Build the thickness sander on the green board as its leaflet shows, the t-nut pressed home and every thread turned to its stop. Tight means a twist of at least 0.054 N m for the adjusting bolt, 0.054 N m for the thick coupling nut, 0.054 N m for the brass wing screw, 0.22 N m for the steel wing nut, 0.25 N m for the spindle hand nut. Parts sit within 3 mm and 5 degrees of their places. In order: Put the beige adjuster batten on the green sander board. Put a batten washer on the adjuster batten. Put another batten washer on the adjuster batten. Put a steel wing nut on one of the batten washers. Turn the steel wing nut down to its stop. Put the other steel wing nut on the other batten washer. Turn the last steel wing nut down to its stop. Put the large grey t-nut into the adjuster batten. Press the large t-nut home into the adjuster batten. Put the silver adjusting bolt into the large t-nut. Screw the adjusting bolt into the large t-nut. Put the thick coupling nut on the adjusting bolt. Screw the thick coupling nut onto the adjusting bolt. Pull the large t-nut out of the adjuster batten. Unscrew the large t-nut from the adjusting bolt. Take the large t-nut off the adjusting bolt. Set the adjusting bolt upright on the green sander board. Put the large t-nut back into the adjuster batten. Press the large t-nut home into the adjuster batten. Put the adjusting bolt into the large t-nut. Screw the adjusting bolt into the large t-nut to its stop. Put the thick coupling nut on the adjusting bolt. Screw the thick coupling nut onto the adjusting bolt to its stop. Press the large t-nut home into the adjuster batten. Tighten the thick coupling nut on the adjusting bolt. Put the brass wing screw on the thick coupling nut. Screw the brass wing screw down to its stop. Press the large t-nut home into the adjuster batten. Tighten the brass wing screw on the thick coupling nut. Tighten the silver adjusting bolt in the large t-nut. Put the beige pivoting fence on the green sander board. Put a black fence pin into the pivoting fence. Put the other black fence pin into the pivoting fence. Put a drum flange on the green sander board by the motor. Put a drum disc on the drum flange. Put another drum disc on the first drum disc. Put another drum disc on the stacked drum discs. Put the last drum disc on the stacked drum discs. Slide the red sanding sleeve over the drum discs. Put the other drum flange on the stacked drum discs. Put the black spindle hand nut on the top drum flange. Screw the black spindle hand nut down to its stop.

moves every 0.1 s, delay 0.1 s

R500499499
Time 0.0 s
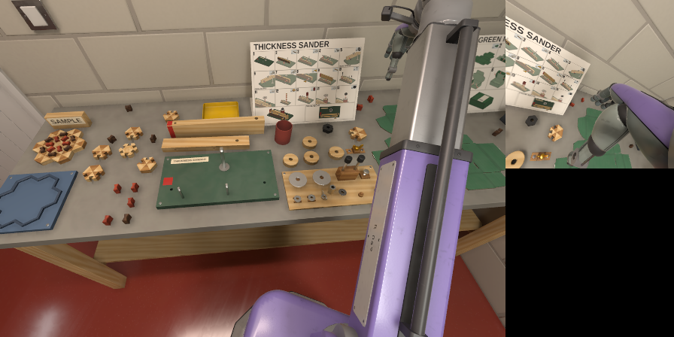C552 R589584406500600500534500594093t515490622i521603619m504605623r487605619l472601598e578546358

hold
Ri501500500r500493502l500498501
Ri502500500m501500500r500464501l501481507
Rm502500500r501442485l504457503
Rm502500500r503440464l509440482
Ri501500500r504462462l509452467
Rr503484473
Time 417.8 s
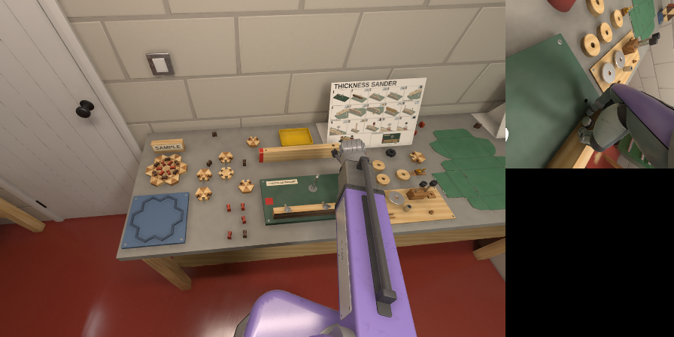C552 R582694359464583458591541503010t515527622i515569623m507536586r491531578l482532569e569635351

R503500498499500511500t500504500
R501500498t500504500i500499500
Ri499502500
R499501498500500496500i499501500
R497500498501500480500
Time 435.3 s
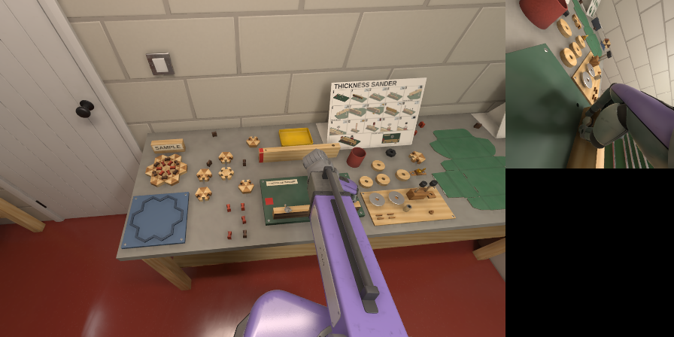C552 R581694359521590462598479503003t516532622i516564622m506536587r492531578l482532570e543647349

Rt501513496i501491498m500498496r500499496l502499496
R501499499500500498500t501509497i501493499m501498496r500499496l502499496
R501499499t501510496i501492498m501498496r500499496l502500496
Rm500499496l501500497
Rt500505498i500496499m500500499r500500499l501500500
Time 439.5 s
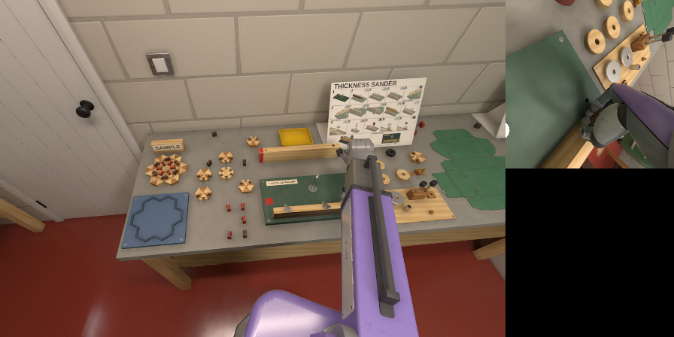C552 R582694359456579457587550502003t515532622i516565623m507536587r492530578l482532570e574635352

R493499497503500462500
R491498497504500454500i499498500
R492499497505499451500t500505499i499498500m500500499
R492501497504499451500t500510497i500492498m500499496r500499497l501500497
R493501497504500458500t501514495i501488497m500498496r500499496l502499496
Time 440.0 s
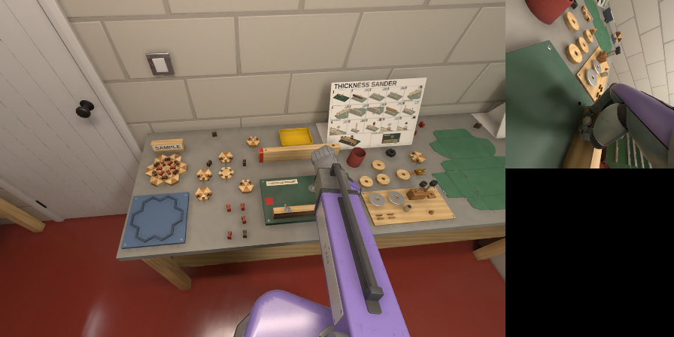C552 R581694359509592461600492503003t516532622i516563622m507536587r492531578l482532570e548643349

R496501498503500474500m500498496r500499496
R499500498501500490500i501488497m500498496r500499496l502499496
Rt501511497m500498496r500499496l501499496
Rm500499496r500499496l501499496
Rt501509497i501490498m500499497
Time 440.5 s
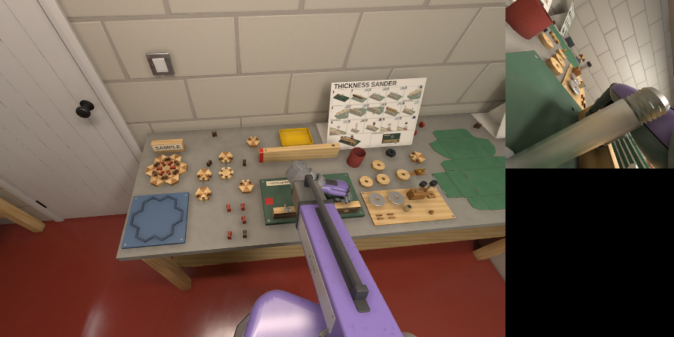C552 R580695359544583464589454503000t515535621i516562622m507533580r492529573l484531564e535656348

Rt501504499i501496499m500501500r499500500l500500501
R501499498500500501500t500500499i501500500m500501502r500501502
R503498498499501513500t500499500i500501500
R505498499497501529500l500501501
R507498499497501539500t499499500i499501500m500500501
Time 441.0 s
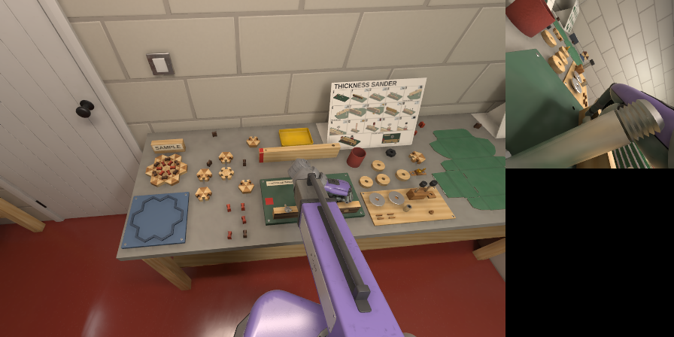C552 R581694358534586463594465503000t516533621i517563622m507534580r492530573l483530564e537654349

R508498499497500541500t500498499i499502500
R508499498497500542500t500494499i499506500m500500502r500500501l500500502
R508500498497500542500t499492500i498508500m500501504r499501503
R505499498498501530500i498508500m500502505l500500503
R503499498t500498501i498508500m500501503r499501503
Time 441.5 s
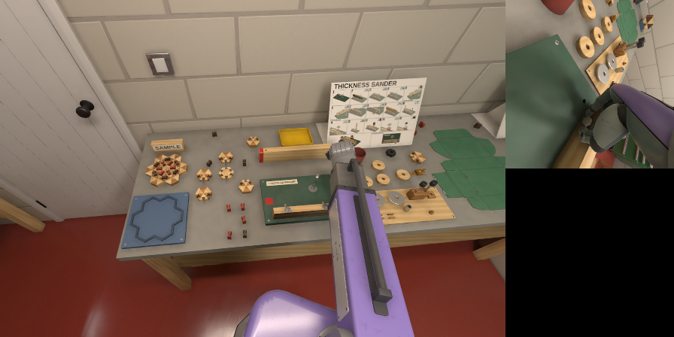C552 R582694359471586458594533503009t515526621i516566622m507534583r492530575l483531565e562637351

R501499498i497508501m500501502l500501503
Ri497508501m500501502
R501500497500500500500l500501502
R502500497500500503500t500503500i499504500l499501503
R503500497499500510500t500505500i500498500
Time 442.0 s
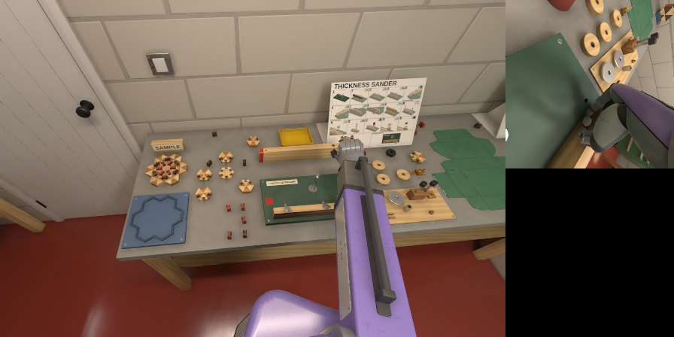C552 R581694359466584458592539503011t515526622i515568623m507536587r491531578l483532568e568636351

R504501497498501514500i500496499l500501502
Rt500504500
Rt500504500
R500501497500500501500i499499500r500501501
R499501497501500494500i500497500
